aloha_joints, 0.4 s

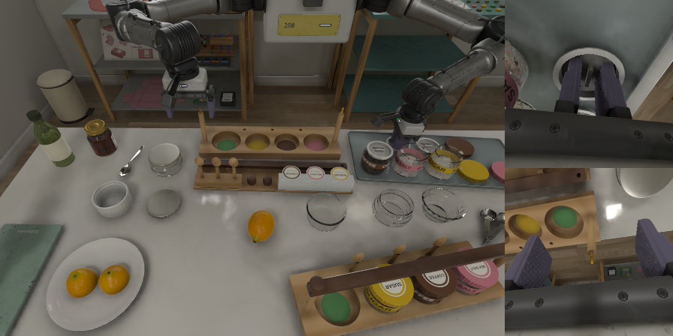R joints 87 59 -79 102 90 -99 43, 518 -344 194, 0 0 -100, 0 -100 0, 94. L joints 75 56 -94 115 76 -79 -34, 447 267 18, -1 0 -100, -100 7 1, 19. Torso joints 380. Base. Camera 1133 -179 646, -68 -1 -74, -1 100 -1
[1.307, 0.985, -1.632, 2.011, 1.320, -1.385, -0.591, 0.20, 1.520, 1.026, -1.377, 1.773, 1.574, -1.723, 0.744, 1.00, 0.380, 0.000, 0.000, 0.000]

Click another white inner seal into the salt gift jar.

[1.308, 0.985, -1.632, 2.011, 1.320, -1.385, -0.591, 0.00, 1.519, 1.026, -1.377, 1.773, 1.574, -1.723, 0.744, 1.00, 0.380, 0.000, 0.000, 0.000]
